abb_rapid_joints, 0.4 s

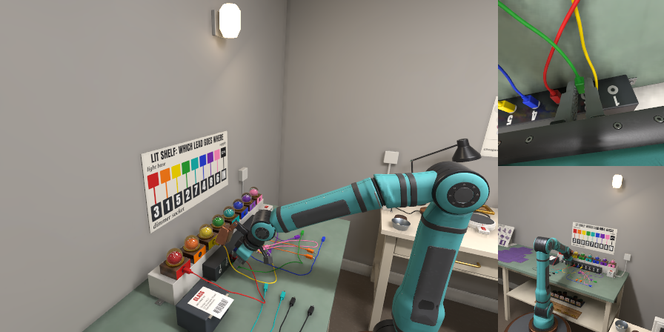R joints -26 -8 124 -9 36 16, 591 240 40, 47 13 -87, -28 96 0, 12. Camera 6 828 681, 64 -71 -29, -74 -67 1
MoveAbsJ [-26.4,-8.2,124.1,-9.0,35.6,16.3], vmax, fine, tool0;
g_MoveTo 11.8;

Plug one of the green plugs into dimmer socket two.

MoveAbsJ [-26.4,-7.8,124.2,-8.9,35.1,16.4], vmax, fine, tool0;
g_MoveTo 0.0;
